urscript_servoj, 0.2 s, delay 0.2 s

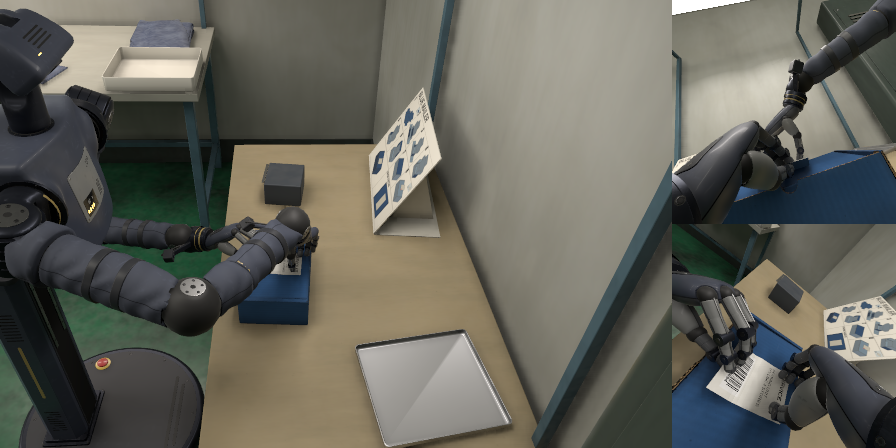R joints 81 25 -93 85 -82 48 154, 545 19 875, 1 0 -100, 17 99 0, 36, tips 15 20 124, 21 71 125, 4 71 125, -13 72 121, -28 74 109. L joints -22 1 -21 118 -21 5 28, 456 24 878, 80 -44 -41, -48 -4 -88, 0, tips 15 -41 124, 21 -51 125, 5 -54 125, -12 -53 121, -27 -50 109. Torso joints 658. Base. Camera 532 -962 1780, 9 77 -63, 100 -8 4
servoj([1.4166, 0.4307, -1.6192, 1.4809, -1.4361, 0.8445, 2.6812]) # right
rq_move(160) # right
set_thumb([0.015, 0.020, 0.124]) # right
set_index([0.021, 0.071, 0.125]) # right
set_middle([0.004, 0.071, 0.125]) # right
set_ring([-0.013, 0.072, 0.121]) # right
set_little([-0.028, 0.074, 0.109]) # right
servoj([-0.3817, 0.0094, -0.3609, 2.0533, -0.3640, 0.0831, 0.4933]) # left
rq_move(255) # left
set_thumb([0.015, -0.041, 0.124]) # left
set_index([0.021, -0.051, 0.125]) # left
set_middle([0.005, -0.054, 0.125]) # left
set_ring([-0.012, -0.053, 0.121]) # left
set_little([-0.027, -0.050, 0.109]) # left
set_torso([0.658])
set_base([0.000, 0.000, 0.0000])

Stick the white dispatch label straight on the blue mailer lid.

servoj([1.4439, 0.4613, -1.6272, 1.5725, -1.4638, 0.8450, 2.7598]) # right
rq_move(163) # right
set_thumb([0.015, 0.022, 0.124]) # right
set_index([0.021, 0.072, 0.125]) # right
set_middle([0.004, 0.072, 0.125]) # right
servoj([-0.3814, 0.0103, -0.3611, 2.0546, -0.3634, 0.0804, 0.4941]) # left
set_thumb([0.016, -0.050, 0.121]) # left
set_index([0.020, -0.045, 0.123]) # left
set_middle([0.005, -0.051, 0.124]) # left
set_ring([-0.012, -0.052, 0.121]) # left
set_base([0.000, 0.000, -0.0001])
